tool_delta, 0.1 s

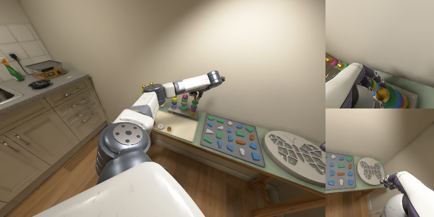R 365 186 138, 0 100 0, 89 0 46, 96, tips 15 -12 123, 21 106 124, 4 106 125, -13 107 122, -28 104 102. L 235 444 637, 1 100 0, 44 0 -90, 8, tips 5 -30 124, 25 -62 126, 7 -45 69, -10 -42 62, -22 -40 56. Base. Head 63 40. Camera 609, 0 64 77, 100 0 0

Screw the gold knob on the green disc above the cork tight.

R500500500 L500500500500500500492t503482497i498517495m500500499l500500500 B500500500 E500500
